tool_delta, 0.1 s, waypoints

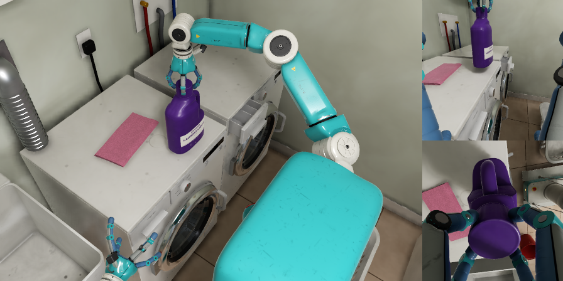R -61 815 946, 0 100 -1, 1 -1 -100, 51, tips 0 -30 123, 33 0 123, 0 34 123, -31 0 123. L -172 958 472, 34 -3 94, 66 -71 -26, 126, tips 0 89 113, 89 0 112, 0 -89 112, -90 0 112. Camera 1983, 3 76 65, 100 -4 0

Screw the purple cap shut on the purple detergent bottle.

R506478496500500500485t500526488i463502481m502462479r536500480 L500501500500500501500t500499501i500500500m500500500r500500500
